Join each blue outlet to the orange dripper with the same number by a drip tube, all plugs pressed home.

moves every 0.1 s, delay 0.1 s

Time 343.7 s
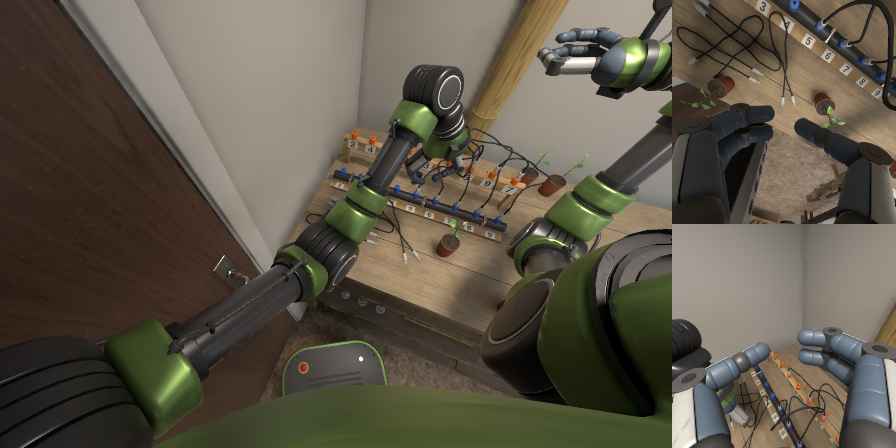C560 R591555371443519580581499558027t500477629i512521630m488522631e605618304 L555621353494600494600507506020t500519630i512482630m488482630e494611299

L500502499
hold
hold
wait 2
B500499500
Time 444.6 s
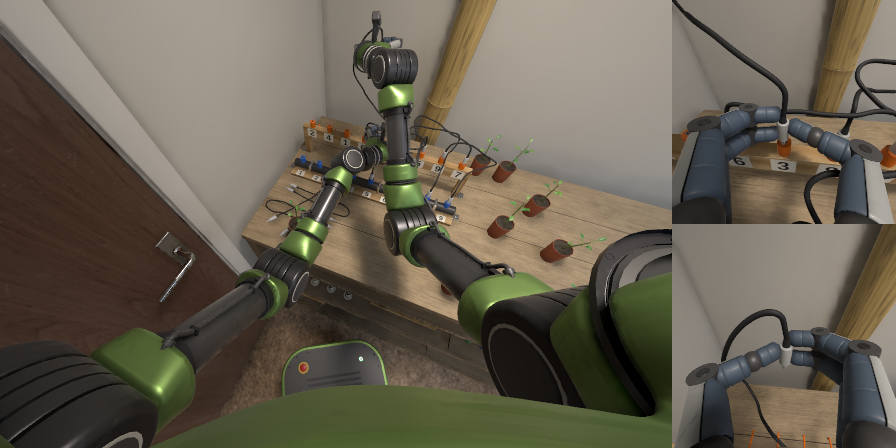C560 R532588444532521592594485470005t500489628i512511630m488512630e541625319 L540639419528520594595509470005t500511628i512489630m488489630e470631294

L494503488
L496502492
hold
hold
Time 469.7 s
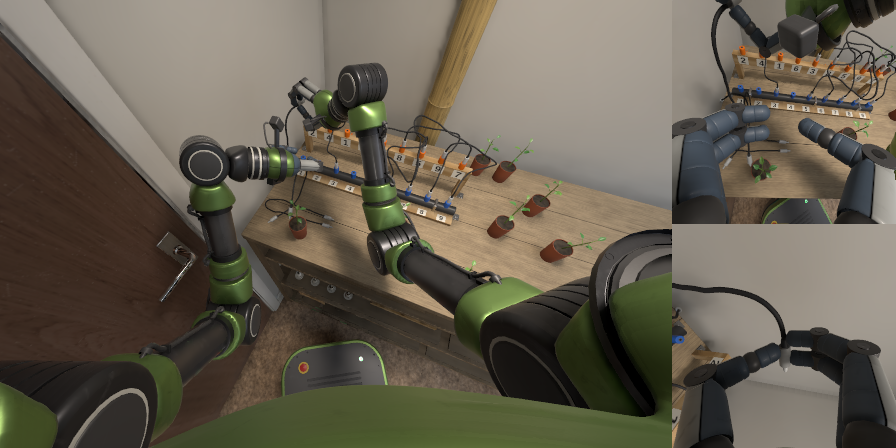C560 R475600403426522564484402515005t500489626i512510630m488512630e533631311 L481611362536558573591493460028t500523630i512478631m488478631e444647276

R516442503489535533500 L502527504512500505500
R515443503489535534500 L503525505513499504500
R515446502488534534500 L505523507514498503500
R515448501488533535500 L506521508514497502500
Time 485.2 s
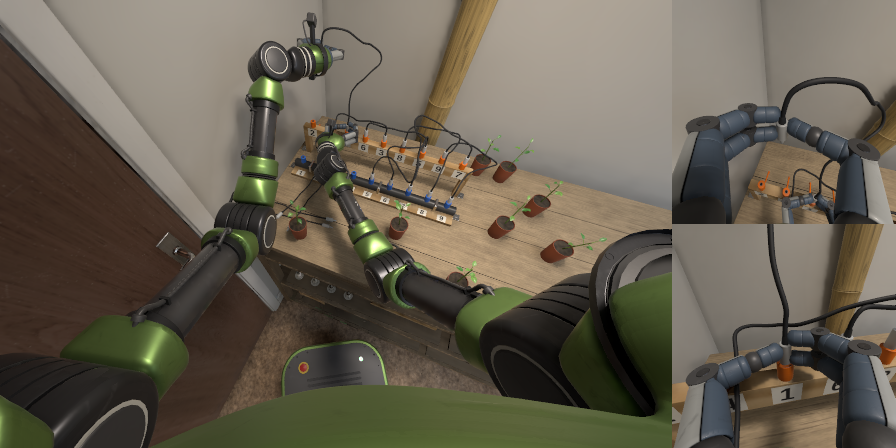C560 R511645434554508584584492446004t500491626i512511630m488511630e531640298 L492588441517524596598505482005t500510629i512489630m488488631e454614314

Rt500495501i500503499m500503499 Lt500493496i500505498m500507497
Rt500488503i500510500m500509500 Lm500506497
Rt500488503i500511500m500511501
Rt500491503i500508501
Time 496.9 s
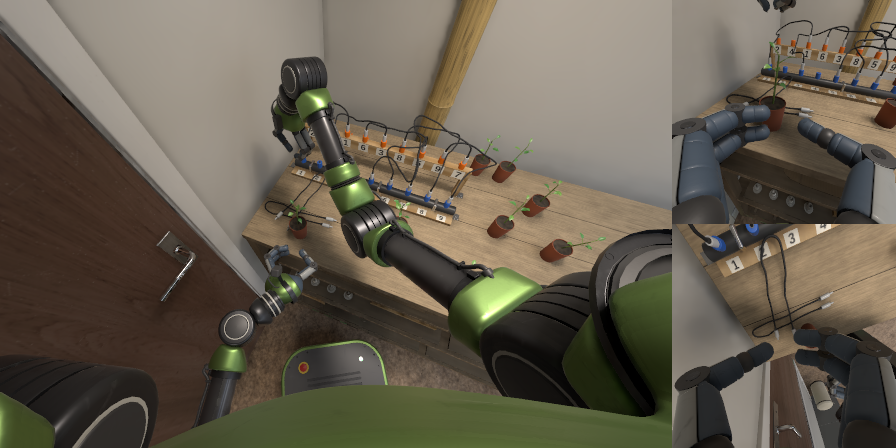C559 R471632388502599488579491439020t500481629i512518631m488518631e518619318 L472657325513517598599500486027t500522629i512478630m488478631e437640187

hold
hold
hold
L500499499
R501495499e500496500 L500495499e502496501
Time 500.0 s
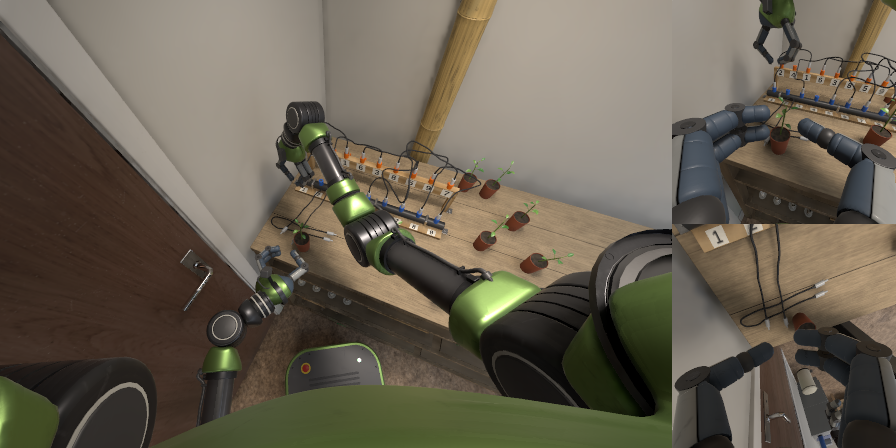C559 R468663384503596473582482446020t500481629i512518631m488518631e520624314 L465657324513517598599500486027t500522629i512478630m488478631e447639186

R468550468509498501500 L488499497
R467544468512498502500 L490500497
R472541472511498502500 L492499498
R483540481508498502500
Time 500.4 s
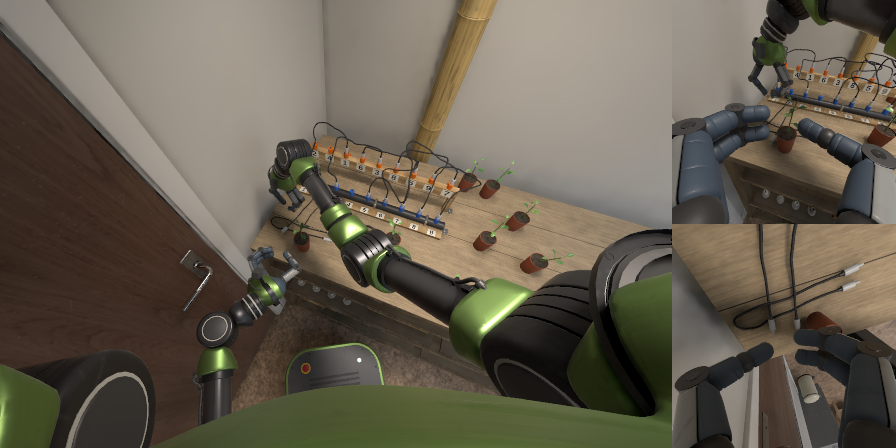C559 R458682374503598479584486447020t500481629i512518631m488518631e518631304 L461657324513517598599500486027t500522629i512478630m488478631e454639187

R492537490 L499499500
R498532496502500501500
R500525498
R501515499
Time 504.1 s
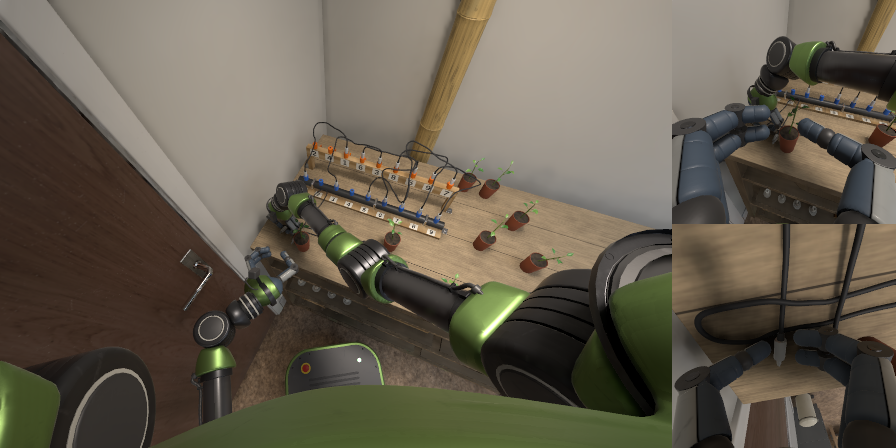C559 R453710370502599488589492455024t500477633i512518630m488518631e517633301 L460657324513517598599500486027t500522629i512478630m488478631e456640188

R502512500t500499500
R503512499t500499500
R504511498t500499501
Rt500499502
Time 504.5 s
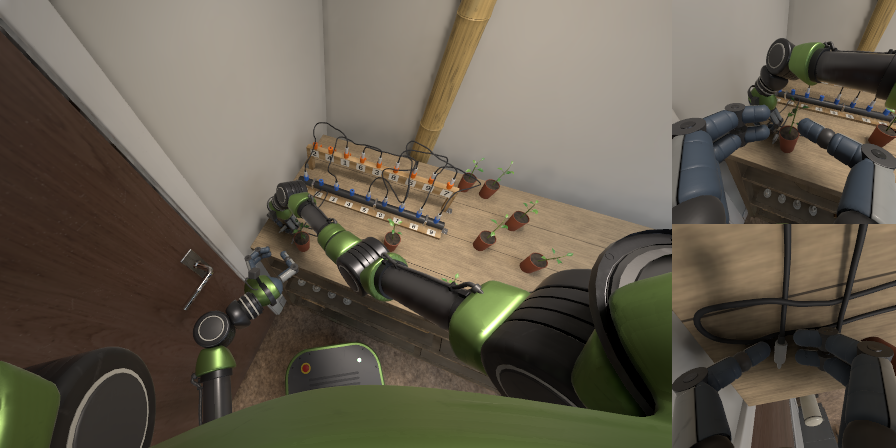C559 R452711372502599488587493452023t500478630i512518630m488518631e516632303 L460657324513517598599500486027t500522629i512478630m488478631e456640189

Rt500502499i500499500m500498499
Rt500505497i500497499m500496498
Rt500507497i500495499m500495498
hold
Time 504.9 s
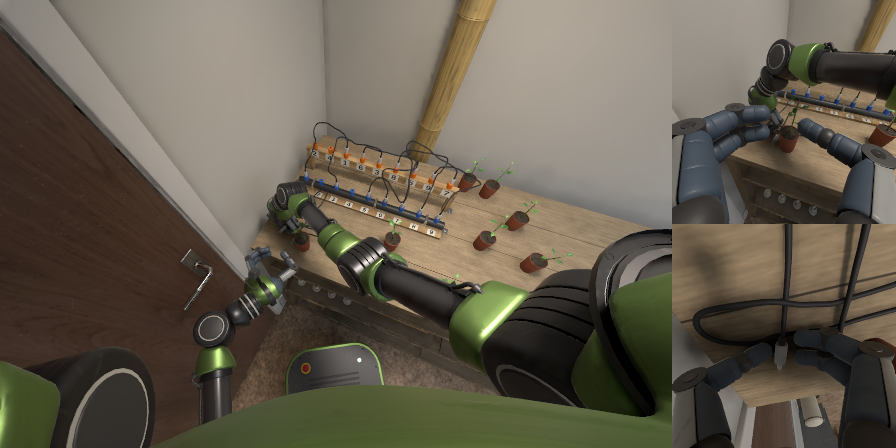C559 R453711371502599488587493451020t500480628i512518629m488517630e516632303 L460657324513517598599500486027t500522629i512478630m488478631e456640189

hold
Rt500502500i500497502m500498500
Ri500497502
hold
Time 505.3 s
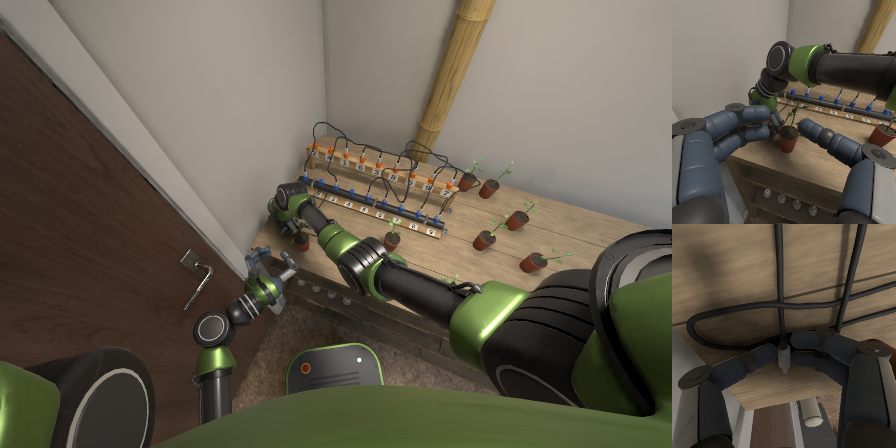C559 R453712371503599488587492451011t500486626i512515627m488513629e516632303 L459657324513517598599500486027t500522629i512478630m488478631e456640189

Rt500501501i500497502m500498500
Rt500501500
Ri500497502
R501503500t500499501i500499502m500501500
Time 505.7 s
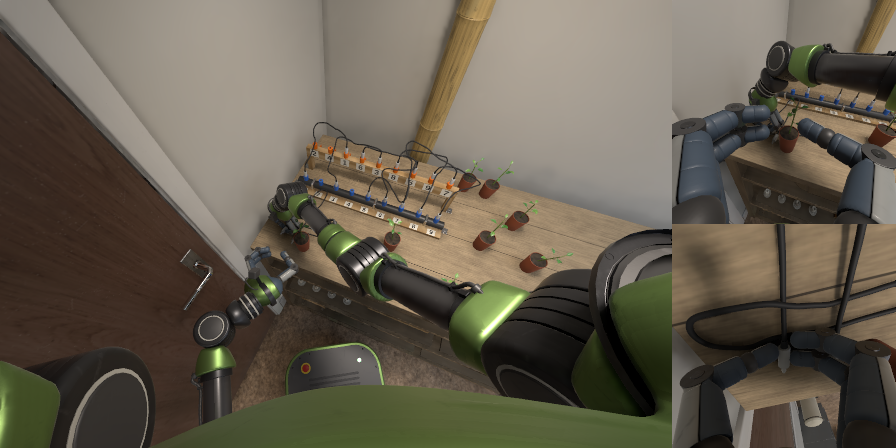C559 R453712371503599487587491451010t500487626i512515627m488512629e516632303 L459657324513517598599500486027t500522629i512478630m488478631e456640189

R501500500t500496502i500501503m500504500
R501496500t500494503i500503504m500506501
R501493499i500504504
R501494498t500496502i500504503
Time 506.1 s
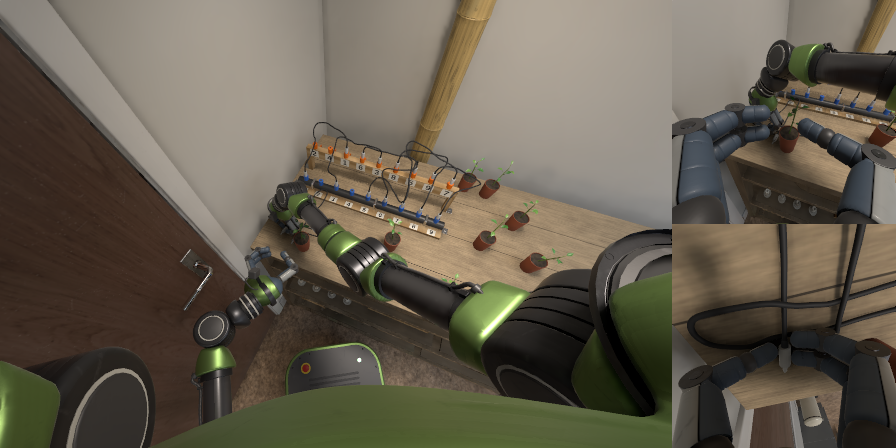C559 R453711371503599487587491451014t500484628i512515628m488515630e516632302 L460657324513517598599500486027t500522629i512478630m488478631e456640189

R500497496t500499501i500504502
R500505496i500501500
R500510497
R501509498
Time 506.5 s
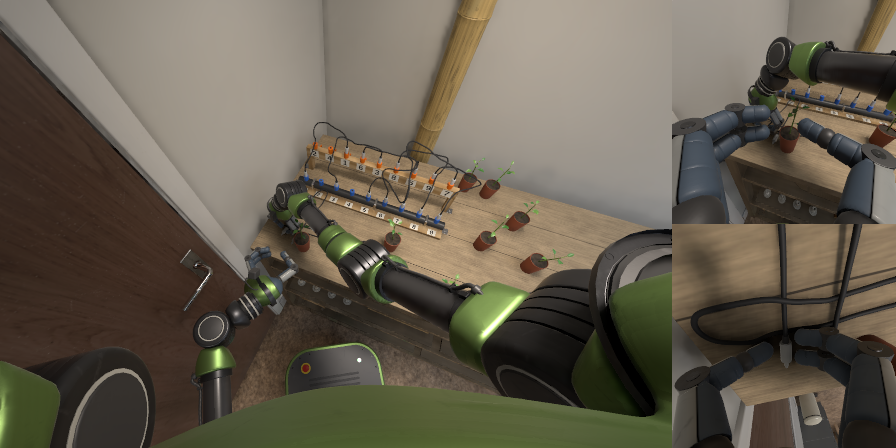C559 R453711370503599487587491451021t500481630i512519631m488518630e517633301 L460657324513517598599500486027t500522629i512478630m488478631e456640188

R501509498i500498500
hold
Ri500497501
Ri500496502
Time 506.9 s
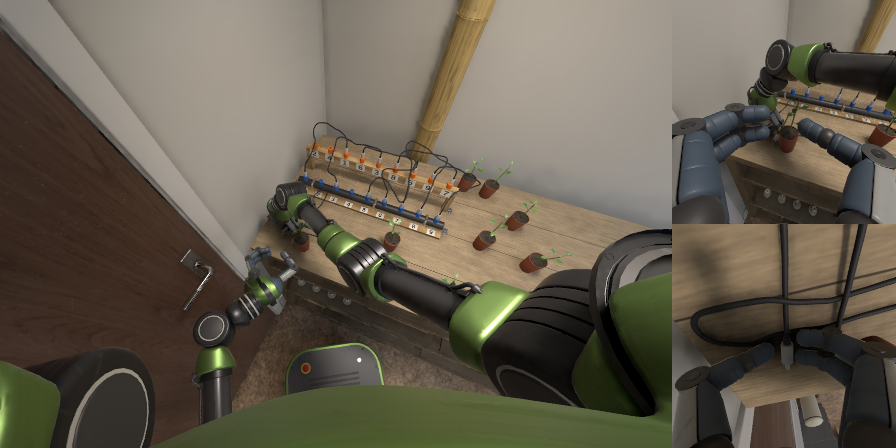C559 R452711371503599488587492451020t500482628i512521629m488518630e516632302 L459657324513517598599500486027t500522629i512478630m488478631e456640189

Rt500503501i500500501m500495500
Ri500501501
Rt500503501m500495500
Rt500503501i500501501m500495500
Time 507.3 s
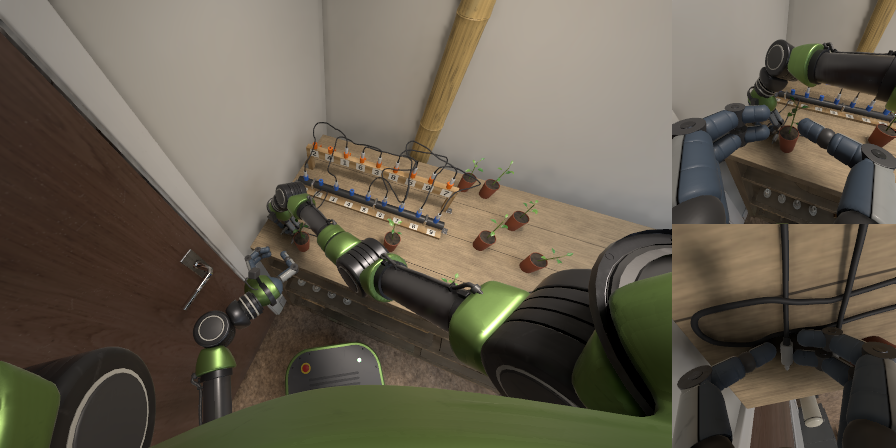C559 R452711371503599488587492451017t500484628i512521629m488515630e516632302 L459657324513517598599500486027t500522629i512478630m488478631e456640189

Rt500503502i500502502
Rt500503502
Rt500500501i500499502
Rt500502499i500496501m500496498
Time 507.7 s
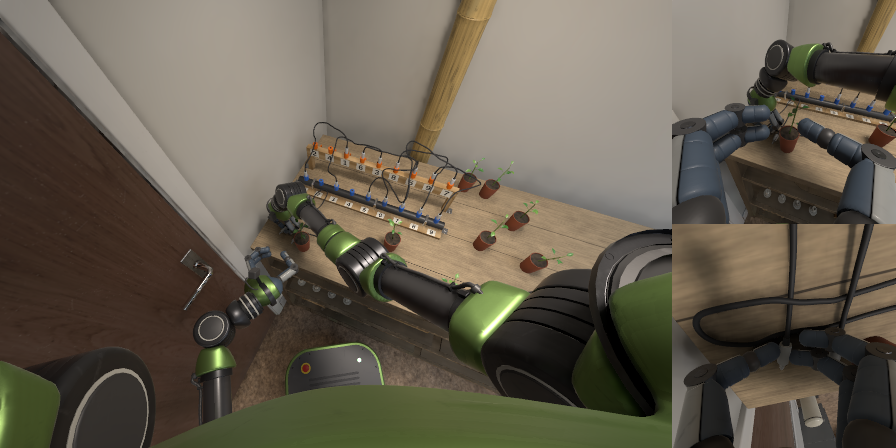C559 R452711371503599488587492451012t500488628i512523629m488512631e516632302 L460657324513517598599500486027t500522629i512478630m488478631e456640189

Rt500504498i500495500m500494497
hold
hold
hold
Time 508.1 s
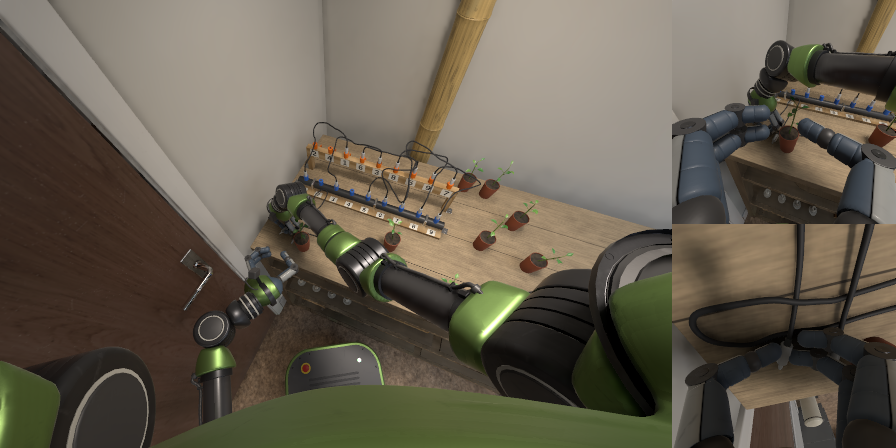C559 R452712371503599488587491451009t500489627i512521627m488511631e516632302 L459657324513517598599500486027t500522629i512478630m488478631e456640189

hold
hold
R502503498
R502501498
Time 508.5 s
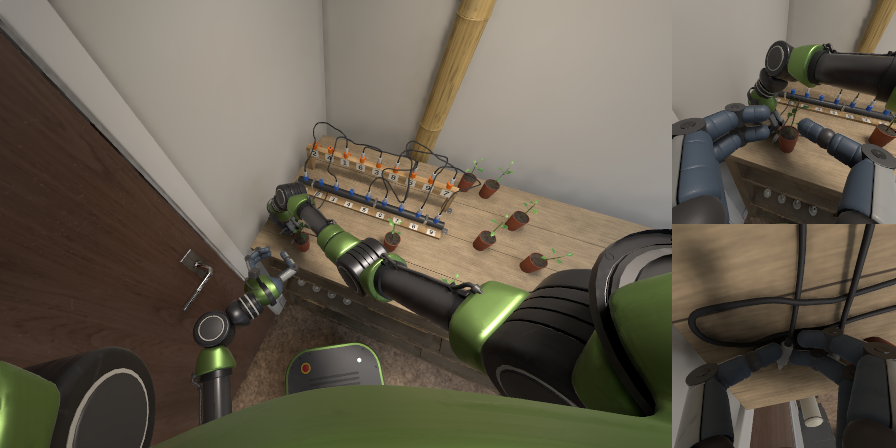C559 R453712371503599488587491451009t500490627i512521627m488511631e516632302 L459657324513517598599500486027t500522629i512478630m488478631e456640189

R501498498
R501494499
R501489499
R501487499t500503498i500498500m500494497
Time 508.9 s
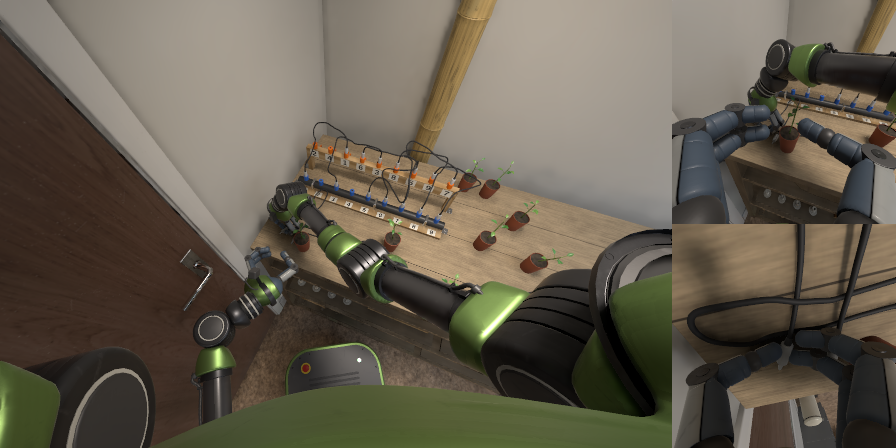C559 R453711370503599487587491451008t500490627i512519628m488511631e517633301 L460657324513517598599500486027t500522629i512478630m488478631e456640188

R501490499
R501494499
hold
hold
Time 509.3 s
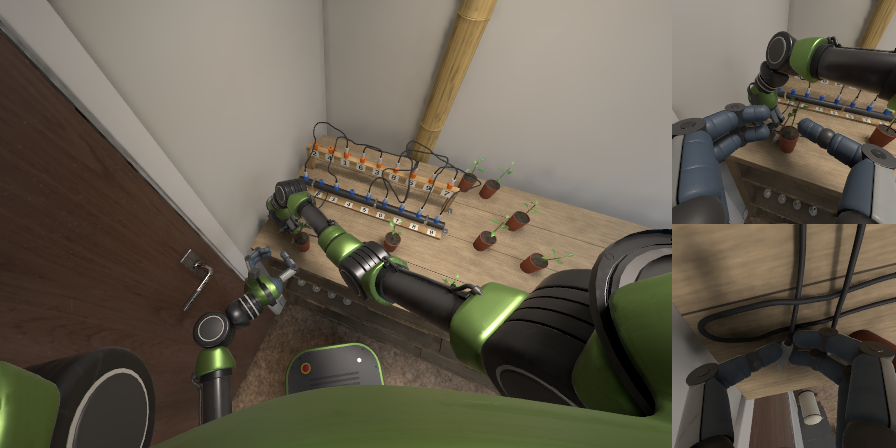C559 R453708370503599487587491452007t500490627i512517628m488511631e517634300 L460657324513517598599500486027t500522629i512478630m488478631e456640188

hold
hold
hold
hold
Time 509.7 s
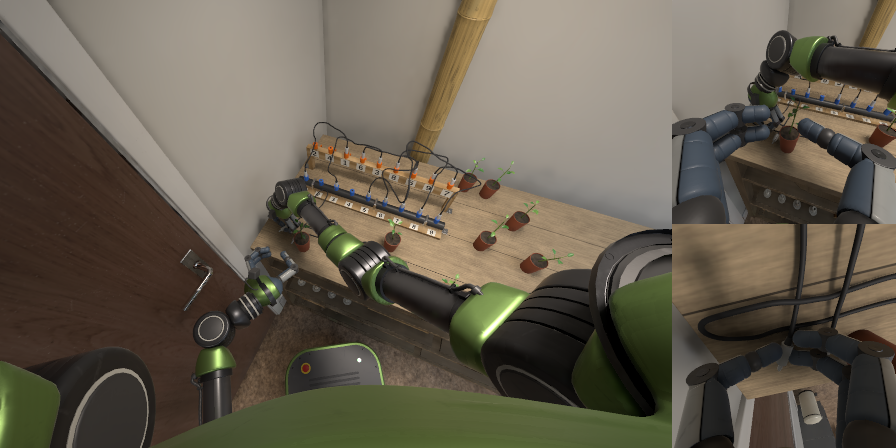C559 R453708370503599487587491451007t500490627i512517628m488511631e517634300 L460657324513517598599500486027t500522629i512478630m488478631e456640188

hold
hold
hold
hold
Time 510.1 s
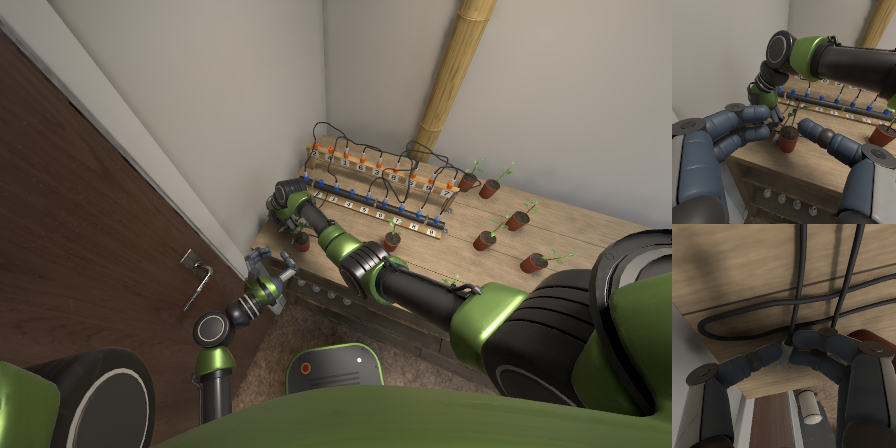C559 R453708370503599487587491451007t500490627i512517628m488511631e517634300 L460657324513517598599500486027t500522629i512478630m488478631e456640188

hold
hold
Rt500505498i500498500m500493497
R501497499t500507496i500496499m500491495
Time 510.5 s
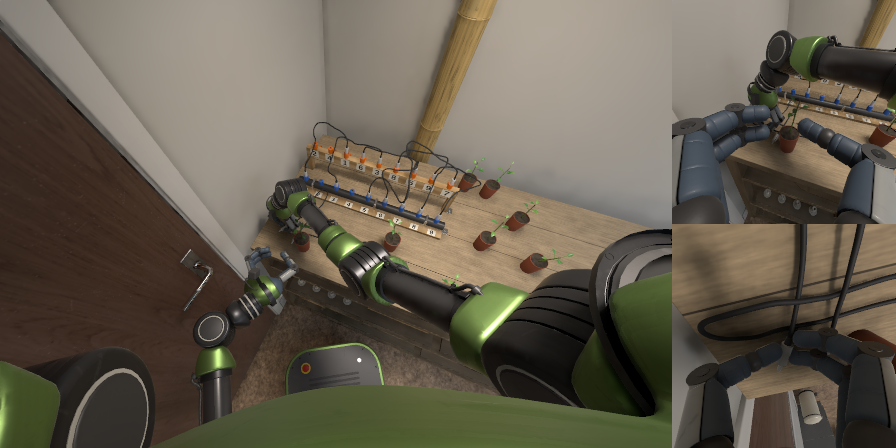C559 R453708370503599487587491451007t500490627i512517628m488511631e517634300 L460657324513517598599500486027t500522629i512478630m488478631e456640188

R500495499t500508496m500490495
R500493499i500496499
R500489500t500505498i500499500m500492496
R501484500i500498500
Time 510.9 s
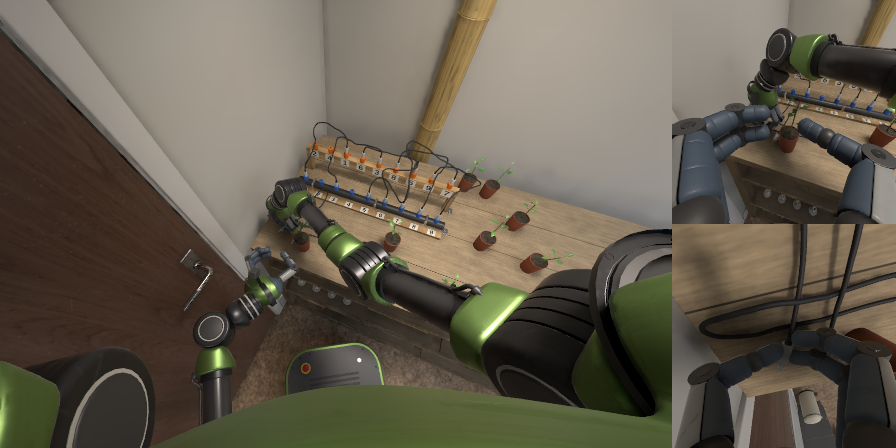C559 R453706370503599487587491451005t500491627i512516629m488511631e517634300 L460657324513517598599500486027t500522629i512478630m488478631e456640188

R502478502 L501499500
R502472505501498499500m500491496
R504465508502497498500 L502498501
R505458510502496497500 L502497502
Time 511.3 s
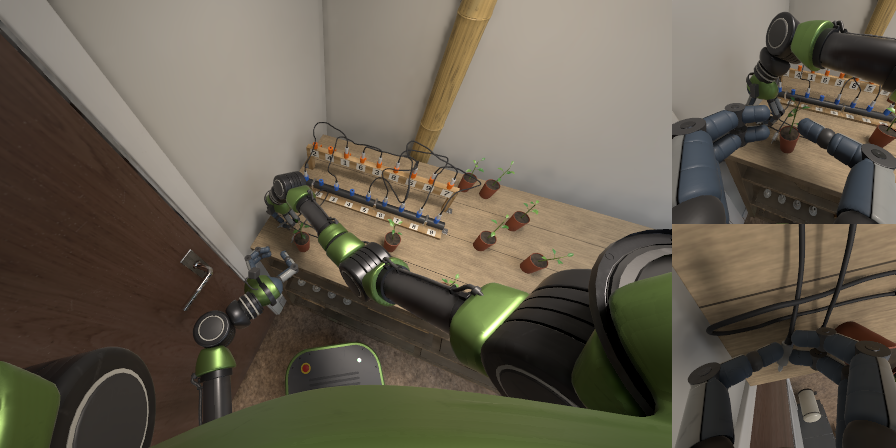C559 R453700371503599487587491452005t500491627i512516629m488511631e518634300 L460657324513517598599500486027t500522629i512478630m488478631e456640188

R508451513503495497500 L503496504500501500500
R510445515504494496500 L504495505
R513440517506493495500 L504495506
R514434518507493494500 L505494507
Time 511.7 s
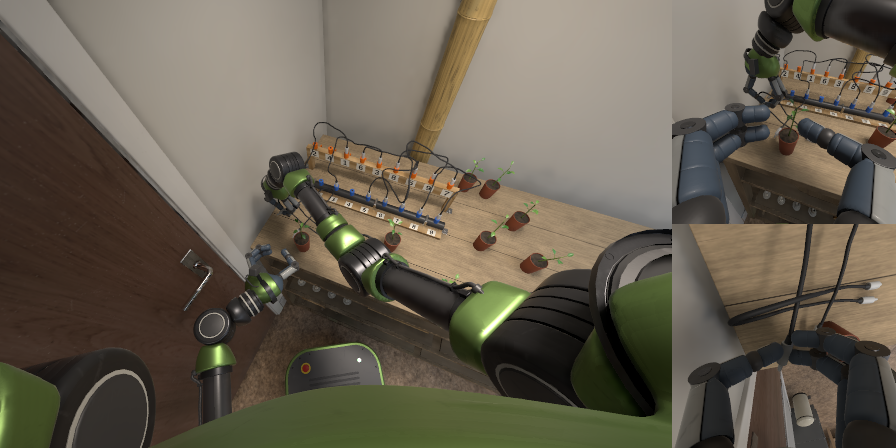C559 R455684375507599491590490457005t500491628i512515629m488511632e517632302 L460656325514517597599500486027t500522629i512478630m488478631e455641189

R515428518508493494500 L505493508
R516424518509492494500t500506497i500498499m500491495 L505492510500501500500
R515421517510492495500t500507496i500497498m500490494 L506491511
R514419515512492495500t500508495i500496498m500489494 L506491512
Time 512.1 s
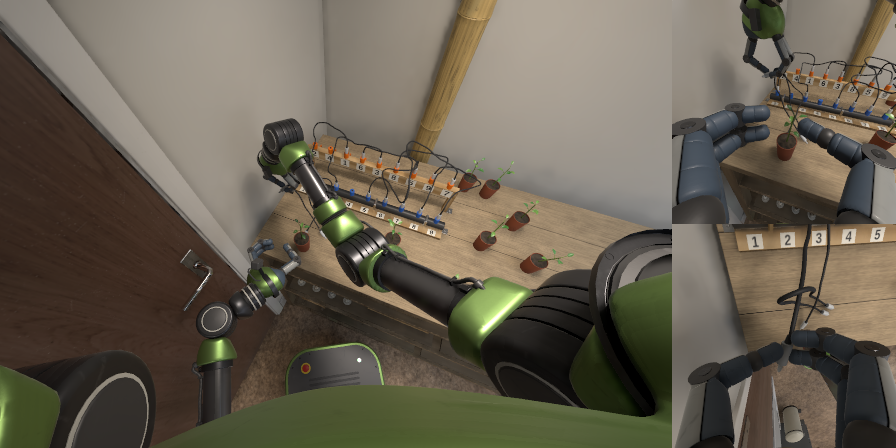C559 R460659382514599502592488464005t500491627i512515629m488511632e515628307 L462654328514517597599500485027t500522629i512478630m488478631e452642192

R513418512513493496500t500509495 L507490512
R511417509515493496500 L507490512
R509417505516494497500 L508489512
R507416502518494498500t500507496 L508489512
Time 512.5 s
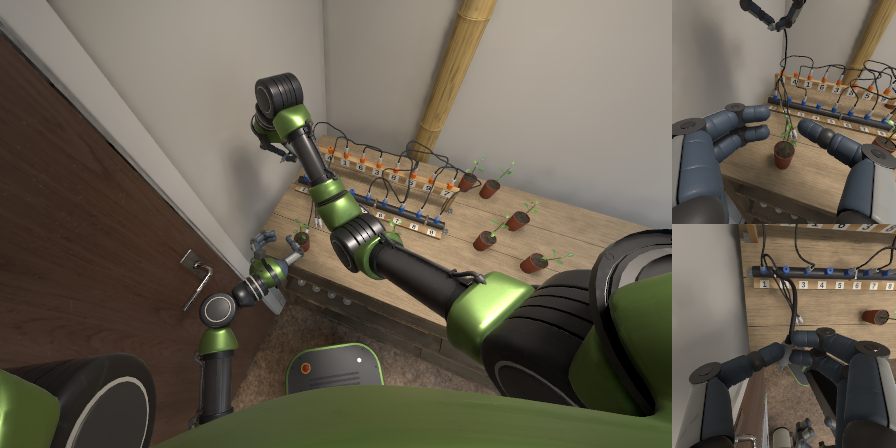C559 R465630388518597519595488471004t500492627i512515629m488511632e512621312 L464651333515518597599500485027t500522629i512478630m488478631e448645195

R505416500519494498500t500508496i500495498 L507489512
R505417499520494498500 L507490512
R505420497520495498500m500488494 L507490512
R505425496519496499500m500488493 L507491511
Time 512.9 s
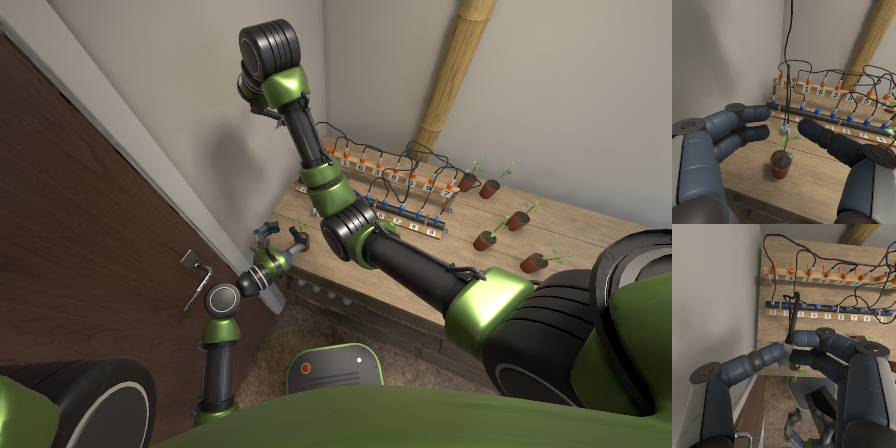C559 R467601389518589542597492476004t500492627i512515629m488511632e507614315 L466647338515518597599500485027t500522629i512478630m488478631e445647200

R505432495518496499500 L507491510500499500500
R505438495516497498500 L506492509
R505446494515498498500 L506493508
R505453495513498498500t500504498i500498499m500491495 L505494506
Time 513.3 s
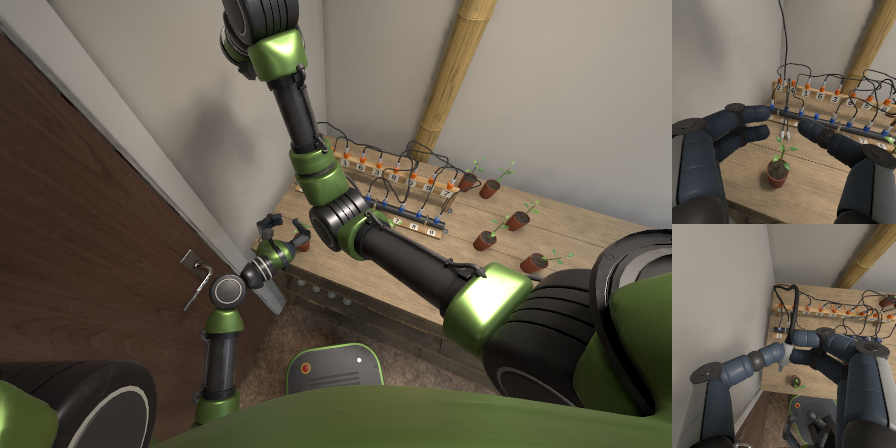C559 R468576389517577561598495479004t500492627i512515630m488511632e502607317 L468644342514518597599500485027t500522629i512478630m488478631e443649205

R506459496512498498500 L504494505
R505463497510498497500 L504494504
R504475497507499498500 L503496503
R502487498
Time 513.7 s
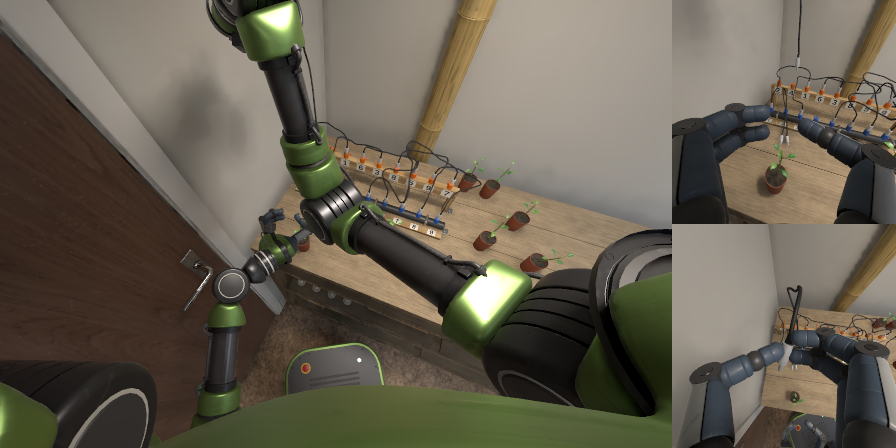C559 R470560388517567572598495481004t500492628i512515630m488511632e499601318 L469642344514518597599500486027t500522629i512478630m488478631e443650208

hold
hold
R502499499 L501500499501499500500
hold
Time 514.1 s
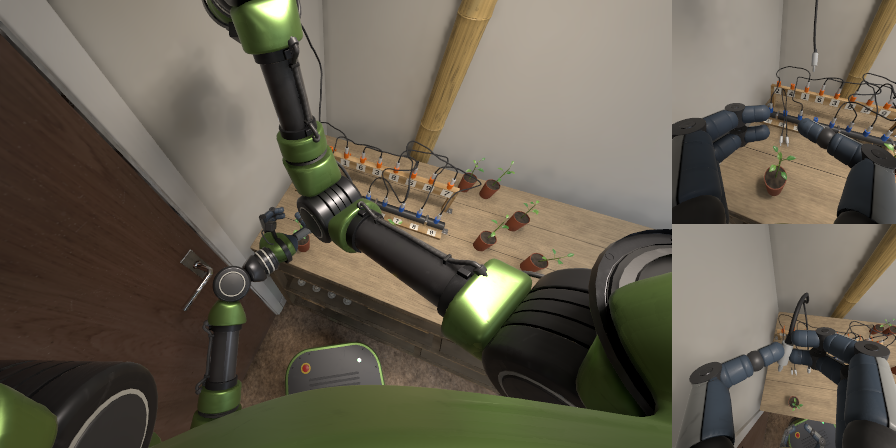C559 R470557388517564574598495481004t500492628i512515630m488511632e498600318 L470642345514518597599500486027t500522629i512478630m488478631e443650208

hold
L502499499500500500500
hold
L501499499
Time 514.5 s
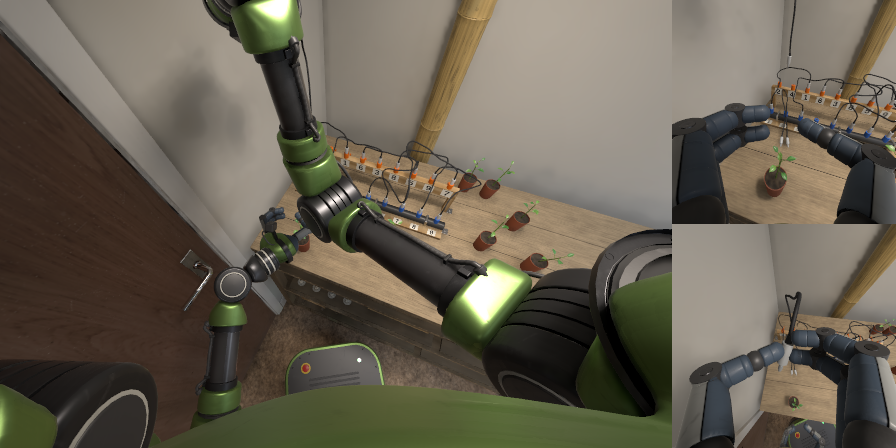C559 R470557388517564574598495481004t500492628i512515630m488511632e498600318 L470642345513517598599500486027t500522629i512478630m488478631e442650208

hold
hold
hold
hold
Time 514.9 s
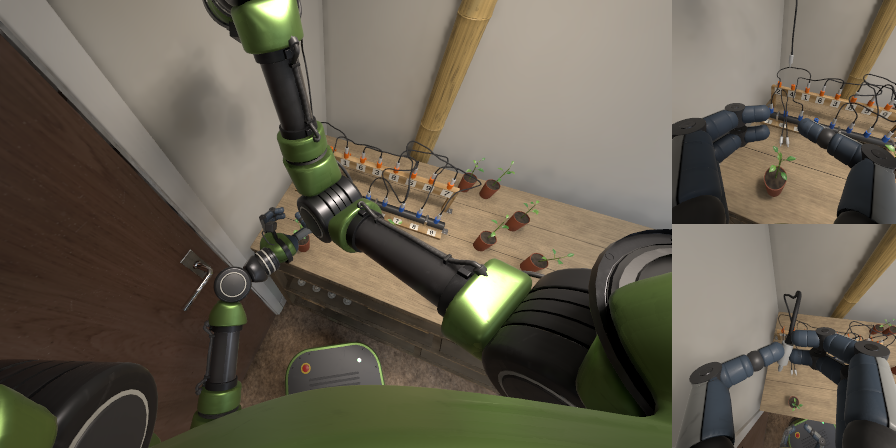C559 R470557388517564574598495481004t500492628i512515630m488511632e498600318 L470642345514517598599500486027t500522629i512478630m488478631e442650208

hold
hold
hold
B501500492
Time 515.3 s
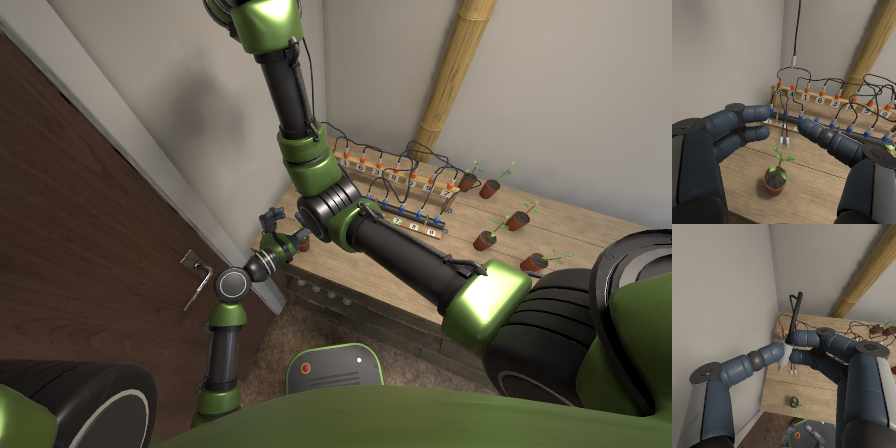C559 R470557388517564574598495481004t500492628i512515630m488511632e498600318 L470642345514517598599500486027t500522629i512478630m488478631e442650208

B503499476
B505497458
B507496446
B507496440
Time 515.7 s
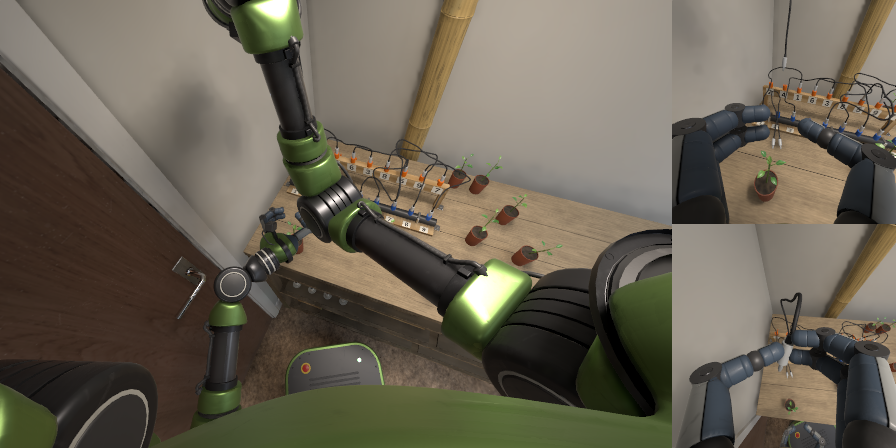C559 R470557388518564575598495481004t500492628i512515630m488511632e499600319 L470642345514517598599500486027t500522629i512478630m488478631e443650209

B507497442
B506497451
B504498467
B502499486
